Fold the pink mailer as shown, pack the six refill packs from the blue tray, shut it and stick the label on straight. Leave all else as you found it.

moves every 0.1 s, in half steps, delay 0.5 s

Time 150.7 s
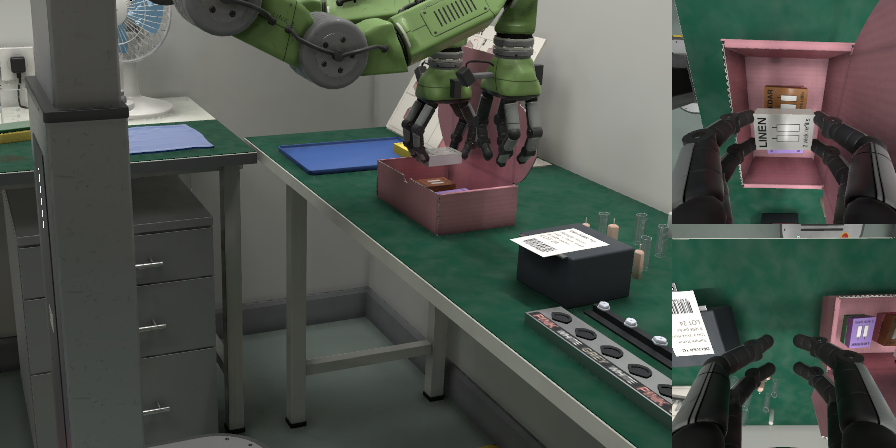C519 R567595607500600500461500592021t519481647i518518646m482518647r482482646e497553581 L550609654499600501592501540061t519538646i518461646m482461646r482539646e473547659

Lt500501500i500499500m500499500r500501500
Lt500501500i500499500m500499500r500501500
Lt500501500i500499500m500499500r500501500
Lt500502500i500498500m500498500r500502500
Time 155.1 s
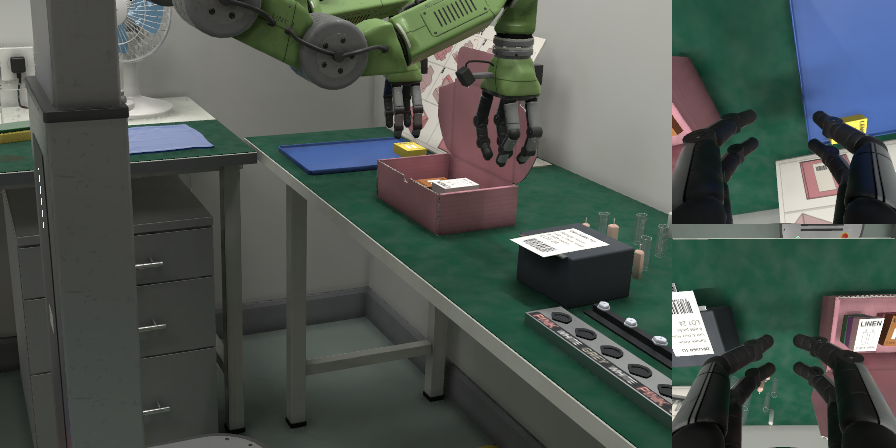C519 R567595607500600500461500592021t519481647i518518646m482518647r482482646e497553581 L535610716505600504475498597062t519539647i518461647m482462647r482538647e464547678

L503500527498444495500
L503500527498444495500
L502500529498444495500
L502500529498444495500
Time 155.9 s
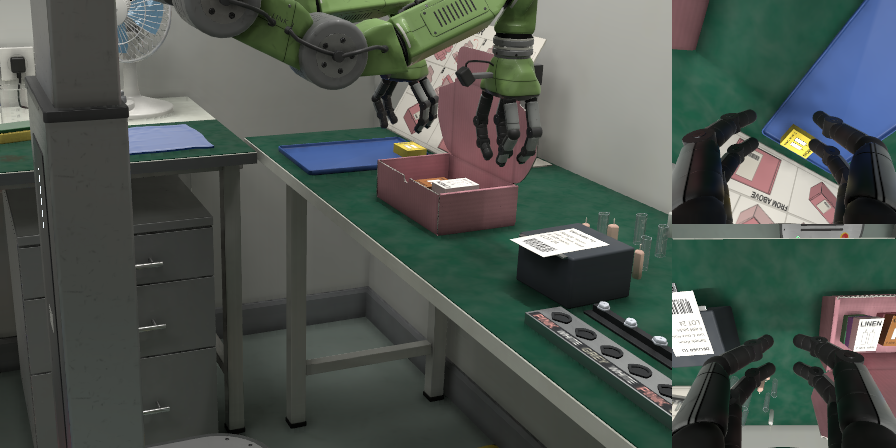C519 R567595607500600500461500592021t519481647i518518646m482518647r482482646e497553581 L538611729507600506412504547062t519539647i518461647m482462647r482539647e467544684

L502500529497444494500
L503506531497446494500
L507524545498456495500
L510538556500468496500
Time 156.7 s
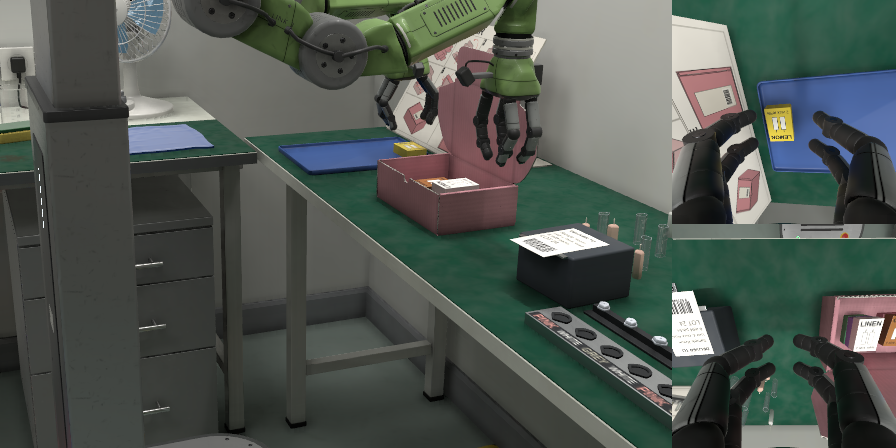C519 R567595607500600500461500592021t519481647i518518646m482518647r482482646e497553581 L540614743510599508406512469062t519539647i518461647m482462647r482539647e473540692

hold
hold
hold
L501500498
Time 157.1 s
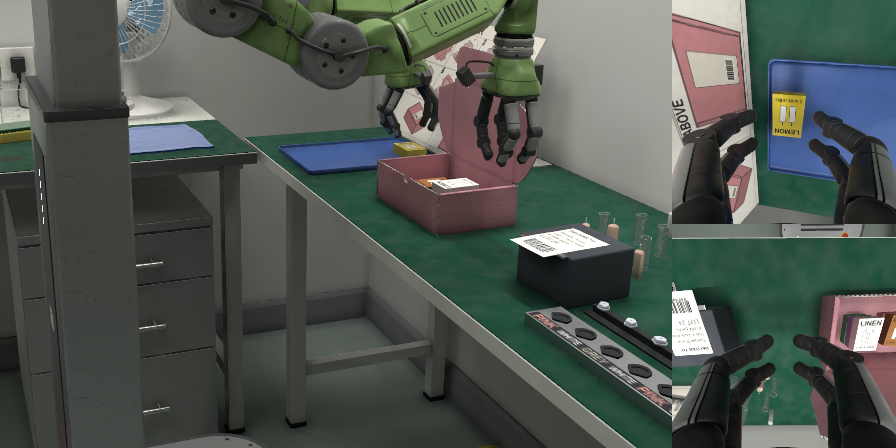C519 R567595607500600500461500592021t519481647i518518646m482518647r482482646e497553581 L541618749510599508409513461062t519539647i518461647m482462647r482539647e475540696

hold
hold
hold
L499518497
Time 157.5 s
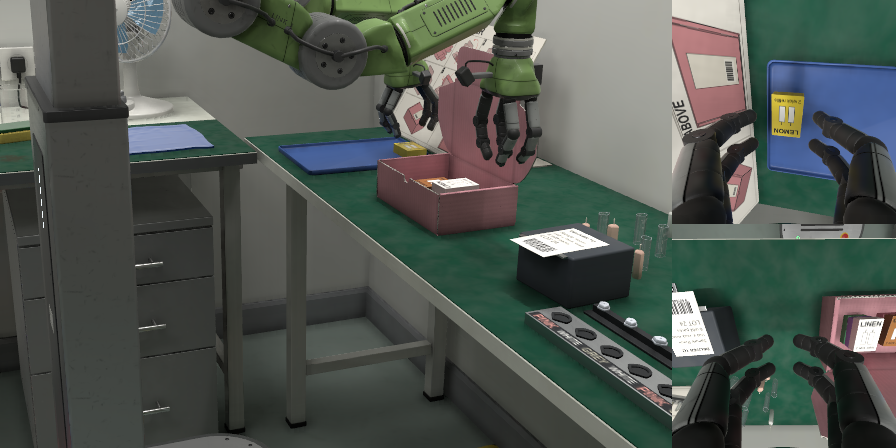C519 R567595607500600500461500592021t519481647i518518646m482518647r482482646e497553581 L541618748510599508409513461062t519539647i518461647m482462647r482539647e475540696

L501540498500502500500
L501550498
L500544500
L498528499
hold
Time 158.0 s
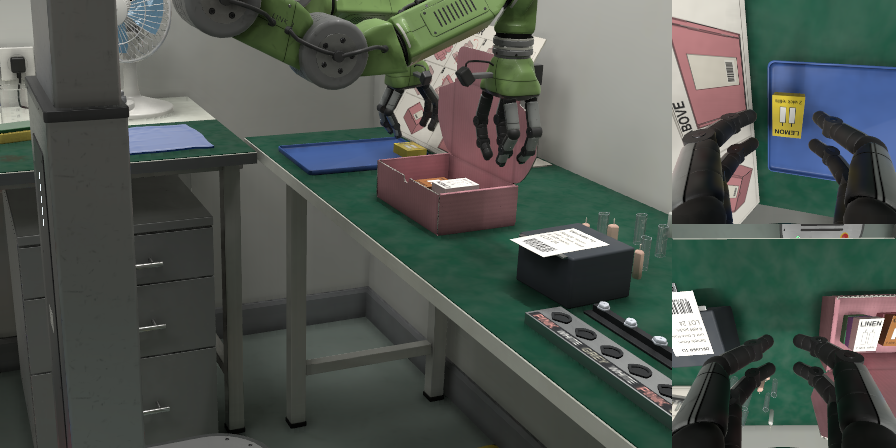C519 R567595607500600500461500592021t519481647i518518646m482518647r482482646e497553581 L542618748511599508409513462062t519539647i518461647m482462647r482539647e476540696

hold
Lt500497500i500503500m500503500r500497500
Lt500492500i500508500m500508500r500492500
Lt500488500i500512500m500512500r500488500
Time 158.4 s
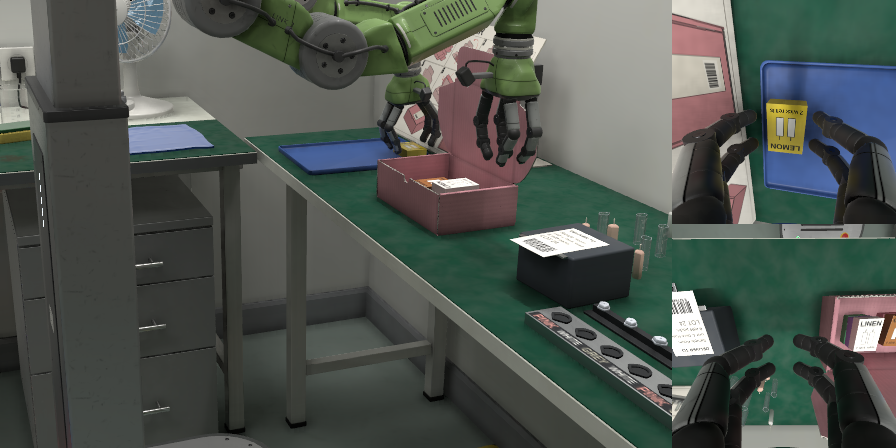C519 R567595607500600500461500592021t519481647i518518646m482518647r482482646e497553581 L542628748510599508408512462062t519539647i518461647m482462647r482539647e478542698

Lt500488500i500512500m500512500r500488500
Lt500497499i500505499m500505499r500495499
Lt500492498i500512497m500512497r500488497
Lt500486495i500521493m500521493r500479493
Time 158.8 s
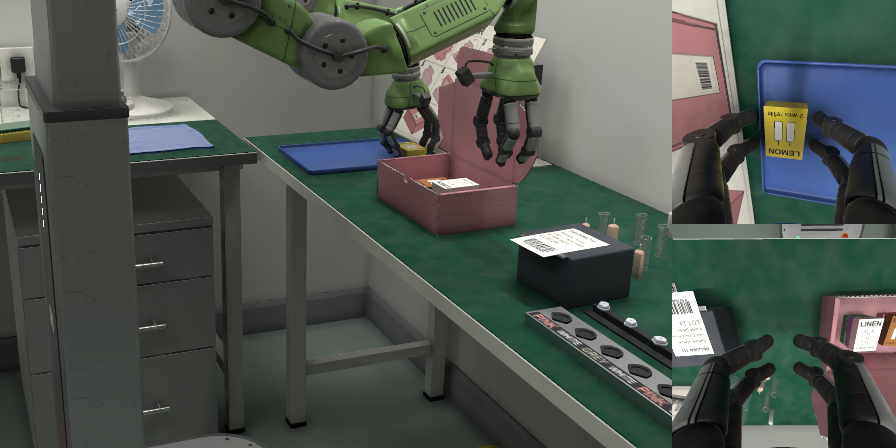C519 R567595607500600500461500592021t519481647i518518646m482518647r482482646e497553581 L542629748510599508408513462059t519538647i518462647m482463647r482538647e477542698

Lt500484495i500523493m500523492r500476492
L499490497m500522493
L499454497
L498422499
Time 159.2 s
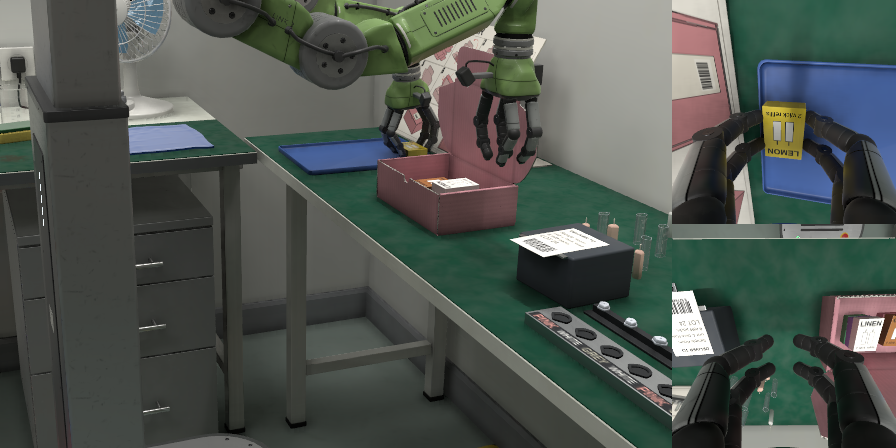C519 R567595607500600500461500592021t519481647i518518646m482518647r482482646e497553581 L542629748510599508408513462043t519530647i518470647m482471647r482530647e477542698

L497438498
hold
hold
L500498500
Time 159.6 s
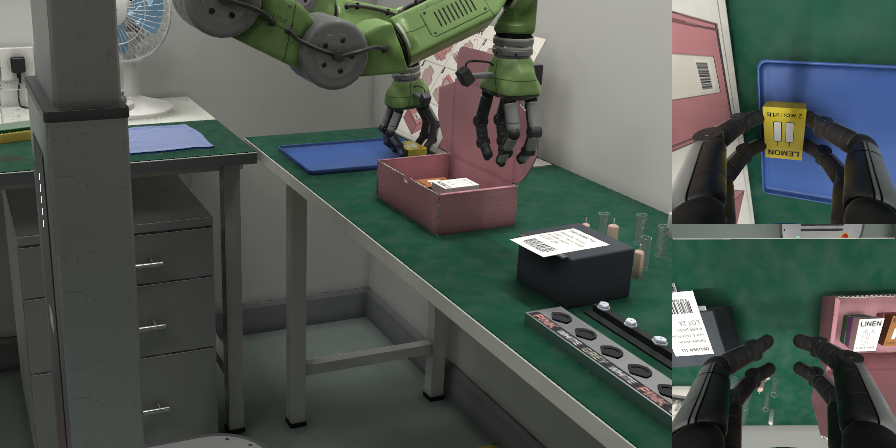C519 R567595607500600500461500592021t519481647i518518646m482518647r482482646e497553581 L542627748510599508408513462040t519528646i518472646m482472646r482528646e477541697

hold
hold
hold
hold
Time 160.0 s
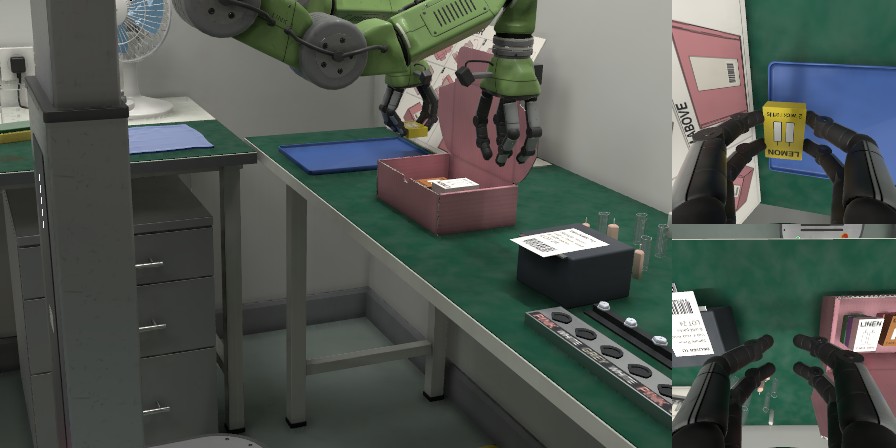C519 R567595607500600500461500592021t519481647i518518646m482518647r482482646e497553581 L542617748511599508408513462040t519528646i518472646m482472646r482528646e476539696

hold
L498498499
hold
hold
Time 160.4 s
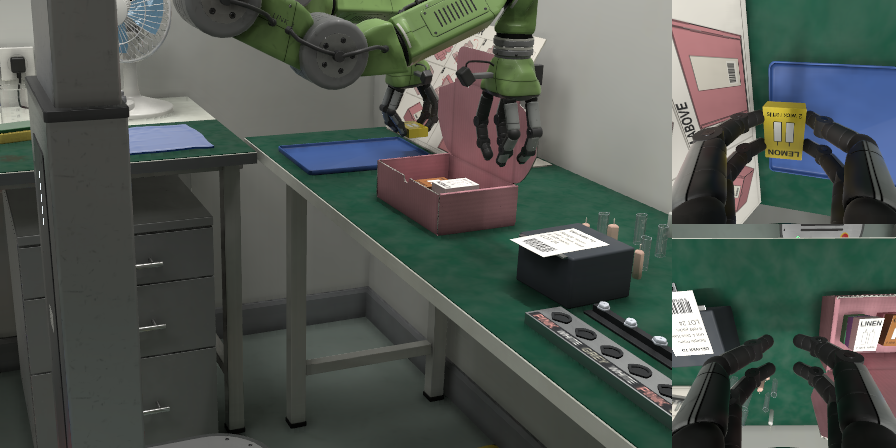C519 R567595607500600500461500592021t519481647i518518646m482518647r482482646e497553581 L542617748510599508408513462040t519528646i518472646m482472646r482528646e476539696

R492504510 L499470472500514500500
R488508518 L500448447501530503500t500484495i500523493m500523493r500476492e483502468
R484510521 L495456435501542503500
R486512522 L487478433498550503500
R487512523 L484492434497556505500
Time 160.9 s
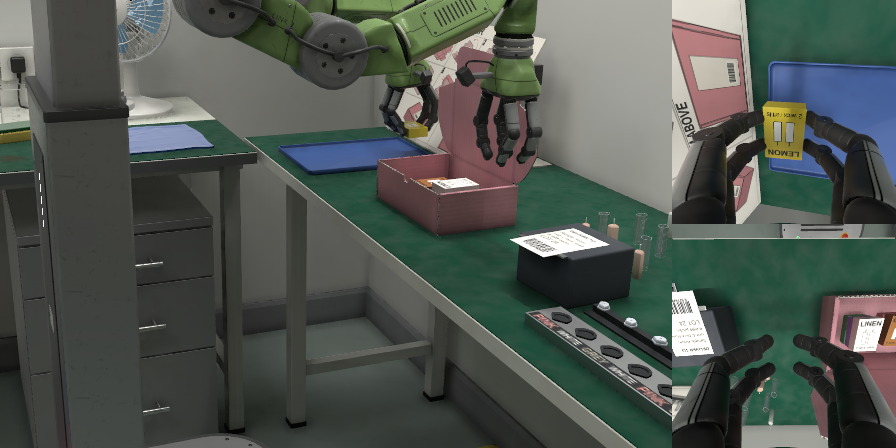C519 R567595607500600500461500592021t519481647i518518646m482518647r482482646e497553581 L542617748510599508408513462040t519528646i518472646m482472646r482528646e476539696

R486512524 L486496435498558503500
R486512524 L487496438498556503500
R486512522 L485496437498556503500
R486510522 L484494434497558501500
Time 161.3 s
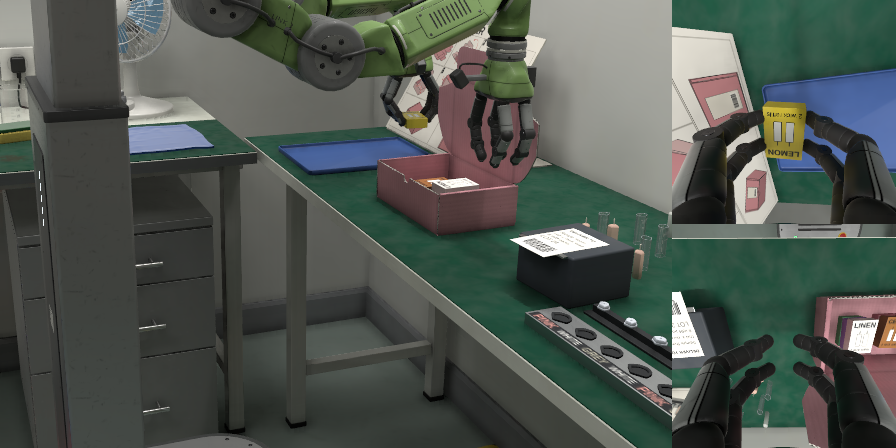C519 R564597612500600500461500592021t519481647i518518646m482518647r482482646e496554582 L541610736511599506401511489040t519528646i518472646m482472646r482528646e470541689

R485510524 L484494434497558501500
R485512524 L485496437498556499500
R487514523 L485496437497556498500
R487514523 L485496437497556498500
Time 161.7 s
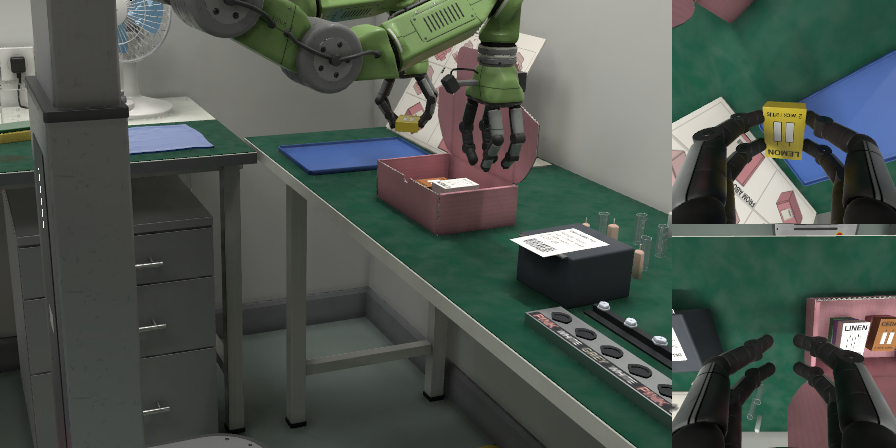C519 R562600617500600500461500592021t519481647i518518646m482518647r482482646e495555583 L538609723510600501405509530040t519528646i518472646m482472646r482528646e465543682

R488514521 L486494435497554498500
R489518519 L492496427497552498500
R490520515 L503496417497546496500
R491524511 L521498404499530497500
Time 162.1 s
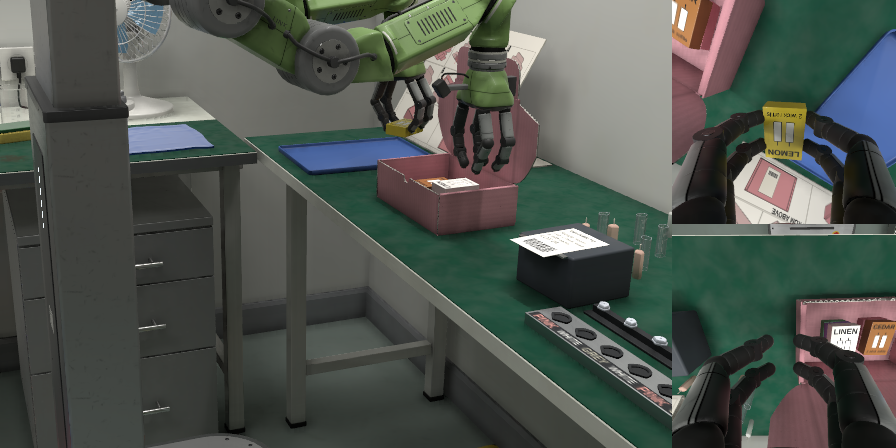C519 R559603622500600500461500592021t519481647i518518646m482518647r482482646e494556584 L534608709510599495426510566040t519528646i518472646m482472646r482528646e460545676

R494526506 L538498398
R496528503 L547500395
R497528501 L549504399
R498528499 L540532419
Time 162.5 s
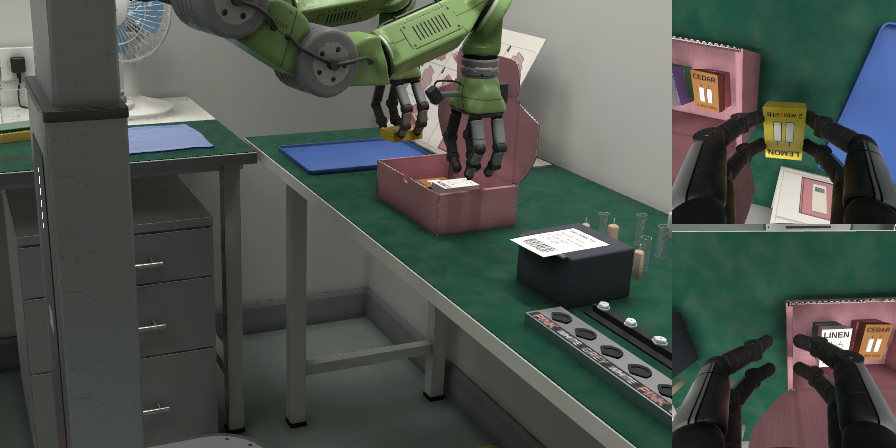C519 R557607626500600500461500592021t519481647i518518646m482518647r482482646e493557585 L533607693509599490456513589040t519528646i518472646m482473646r482528646e455547671

R498528499 L527558444
R498530499 L511554472498500499500
R497528501t500503500i500498500m500497500r500502500 L502532492t500488497i500517495m500517495r500481495
R497518501t500505500i500496500m500495500r500504500 L497512501t500496499i500506499m500506499r500494499
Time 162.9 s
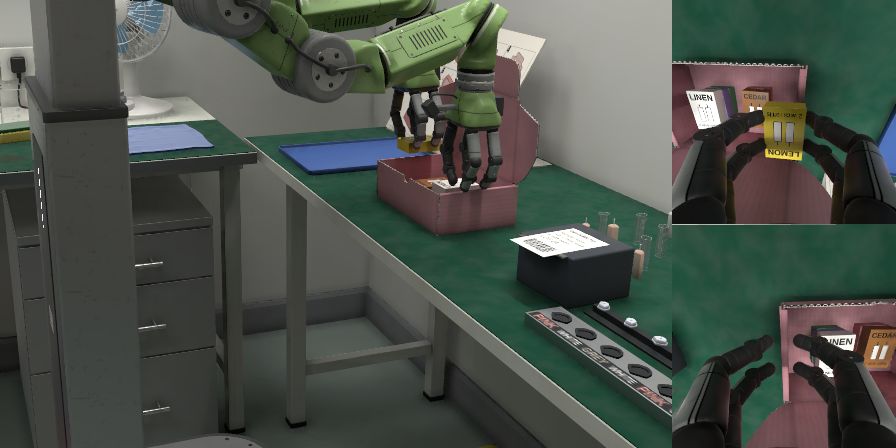C519 R557613628500600500461500592021t519481647i518518646m482518647r482482646e493559586 L542608672509599490461512591040t519528646i518472646m482473646r482528646e460546666

Rt500505500i500495500 L497502501t500501500i500499500m500499500r500501500
Rt500505500i500495500m500495500r500504500 L497500501t500501500i500499500m500499500r500501500
Rt500505500i500495500m500495500r500504500 Lt500501500i500499500m500499500r500501500
Rt500505500i500495500m500495500r500504500 Lt500502500i500498500m500498500r500502500
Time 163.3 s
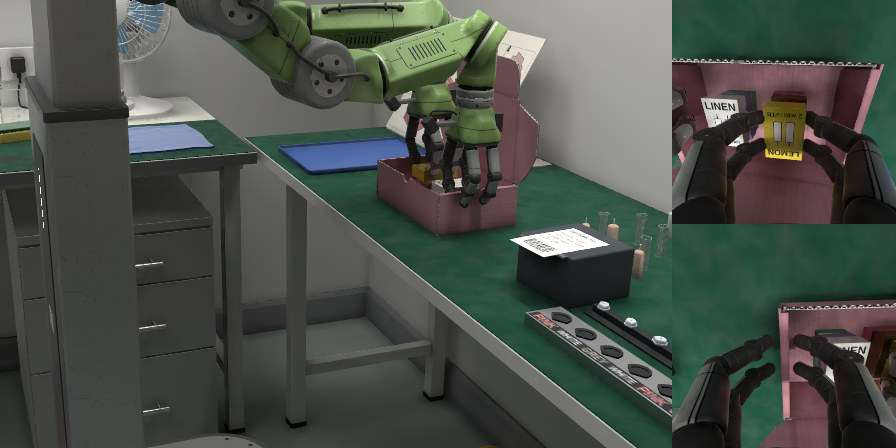C519 R557620627500600500461500592020t519482647i518518646m482518647r482482646e492561585 L546618664508599490461513591040t519528646i518472646m482472646r482528646e464549664

R498498499t500501500i500498500m500499500r500504500 Lt500504500i500496500m500496500r500504500
Ri500500499m500500499r500504500
Rt500503499i500498499m500497499r500501500 Lm500497500
Rt500510496i500488495m500487495r500509496 Li500498500
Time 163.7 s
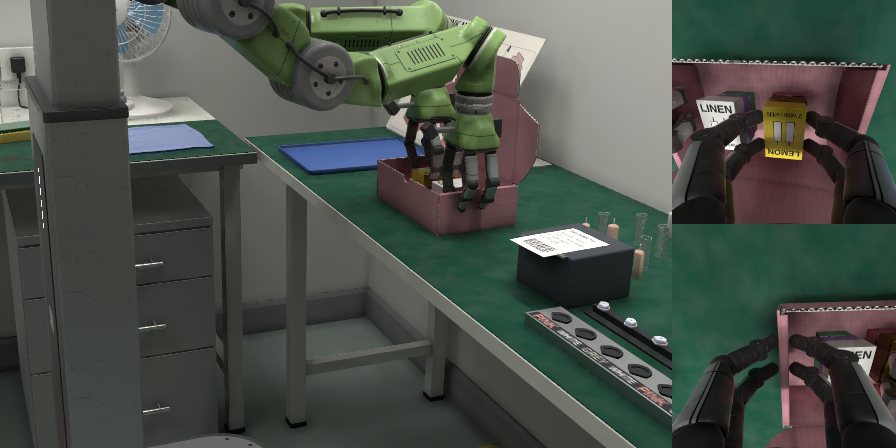C519 R557621628500600500461500592009t519488647i518513647m482513647r482486646e492561585 L546619664509599490461513591045t519531646i518470646m482470646r482531646e464549664

Rt500515493i500479491m500478490r500517491
Rt500519491i500474487m500473487r500523488 Lm500499500
Rm500475487
Ri500476488
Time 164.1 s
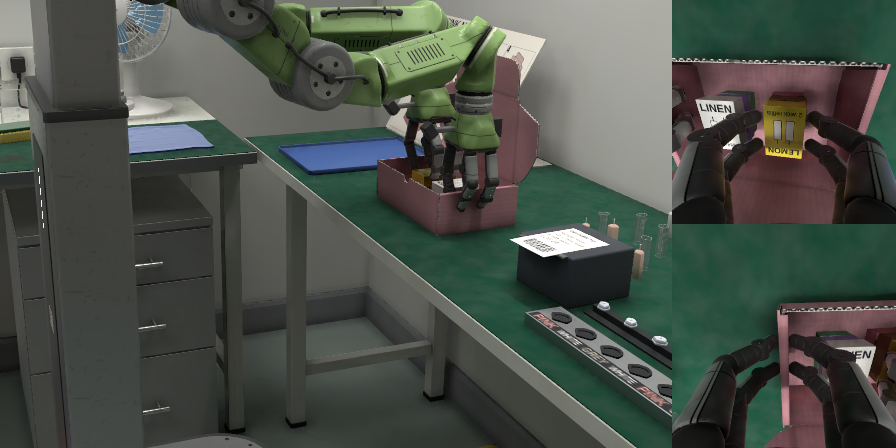C519 R557620628500600500461500592008t519489647i518513647m482513647r482489647e492561585 L546618664509599490461513591052t519534646i518467646m482467646r482534646e464549664

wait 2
L500456500
R498500499 L501412498t500497500i500502500m500502500r500497500
L502392497503500502500t500495500i500504500m500505500r500495500
L499394493506500506500
R498500499 L501394489507500508500t500496500i500504500m500504500r500495500
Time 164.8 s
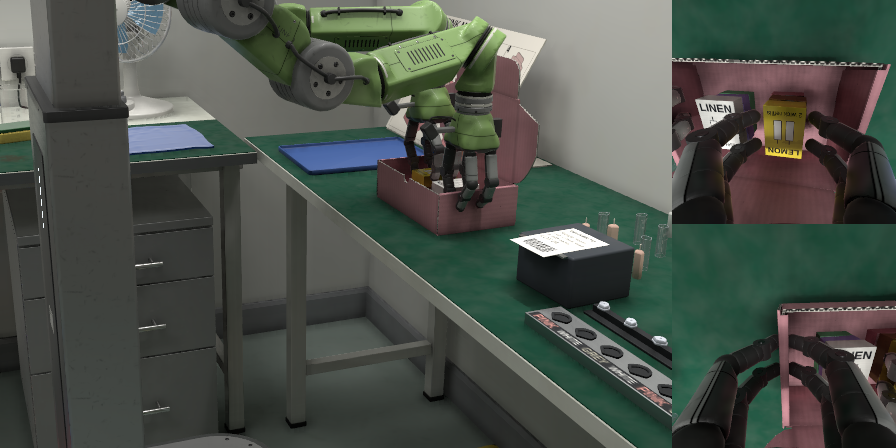C519 R557621628500600500460500592004t519491647i518510646m482510646r482490646e492561585 L546618664509599490461513591053t519534646i518466646m482466646r482534646e464549664

L501394489507500508500t500499500i500502500r500498500e528452495
R498502499 L501394489507500508500t500493498i500510498m500510498r500490497e531458494
Re502506501 L503394490507500508500t499500500i500500501m500501500r500499500e536452493
L518400496508500507500t500494499i500508499m500508499r500491499e549446495
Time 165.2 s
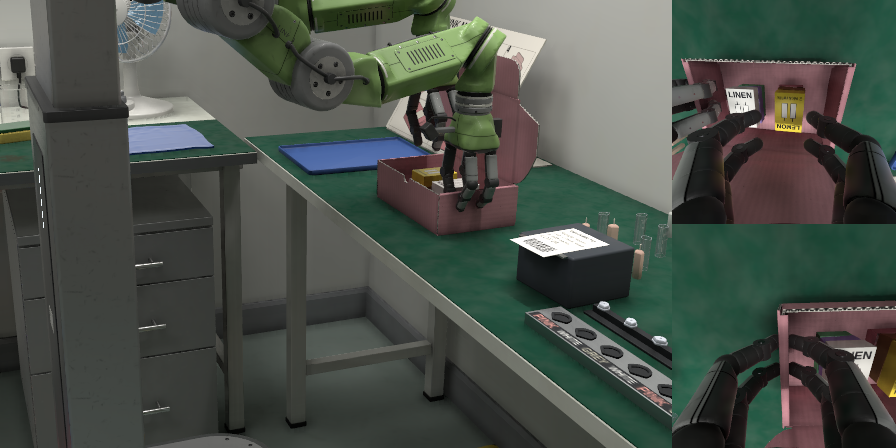C519 R557621627500600500460500592004t519491647i518510646m482510646r482490646e492561585 L546599664508599492461511591046t519530646i518468646m482469646r482531647e464541664

Re500504500 L538406505506500506500t500502501i500498501m500497501r500504501e561436497
R498504499e500504500 L558420514r500503501e573428504
L571438521
R498504499 L568470522
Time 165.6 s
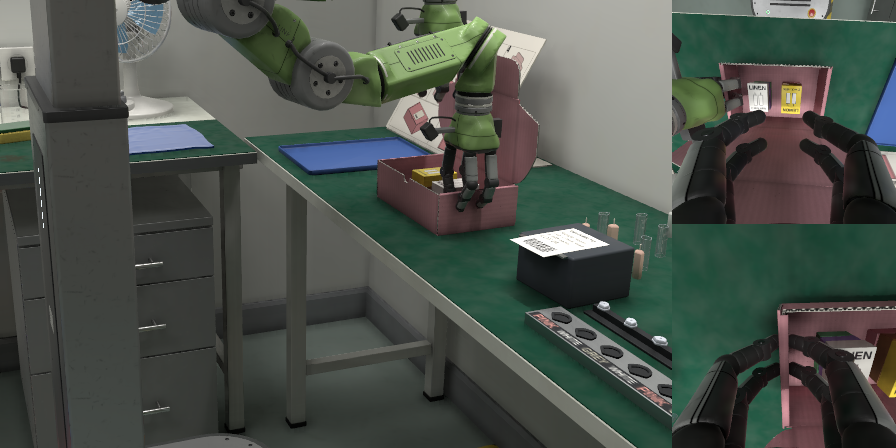C519 R557621627500600500460500592004t519491647i518510646m482510646r482490646e492562585 L547577662503600497460504592035t519526645i518474645m482475645r482524645e470532662

L557498518
L533506511
L511502504501500498500
hold
